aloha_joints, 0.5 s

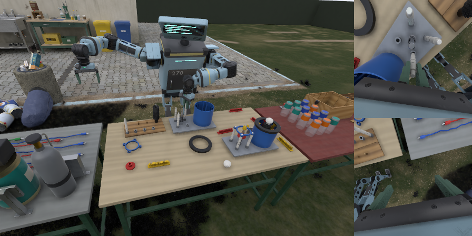R joints 67 119 -52 87 109 -90 -25, 223 -709 329, 0 0 -100, 0 -100 0, 110. L joints 113 5 -103 101 -89 77 33, 383 -46 154, 0 0 -100, -88 -48 0, 15. Torso joints 460. Base. Camera 1400 -396 833, -77 22 -59, 24 97 4
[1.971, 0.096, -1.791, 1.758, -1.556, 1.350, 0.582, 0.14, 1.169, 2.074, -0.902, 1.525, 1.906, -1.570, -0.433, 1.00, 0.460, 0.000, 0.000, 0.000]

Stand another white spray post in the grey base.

[1.959, 0.094, -1.803, 1.763, -1.580, 1.334, 0.593, 0.09, 1.169, 2.074, -0.902, 1.525, 1.905, -1.570, -0.432, 1.00, 0.460, 0.000, 0.000, 0.000]
